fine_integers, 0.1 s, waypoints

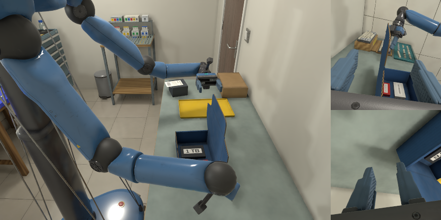R 603 -260 144, 20 52 -83, -82 56 15, 34. L 621 175 274, 6 -100 -1, -100 -6 1, 82. Base. Camera 454 -711 745, -4 83 -55, 100 3 -3
60333,-25977,14350,-11924,23732,5386,3398,62065,17467,27446,12615,-11770,12438,8228,0,0,0

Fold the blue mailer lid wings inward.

61657,-23755,18503,-14905,21916,5623,7398,61982,17548,27506,12613,-11812,12449,7928,19,19,-1
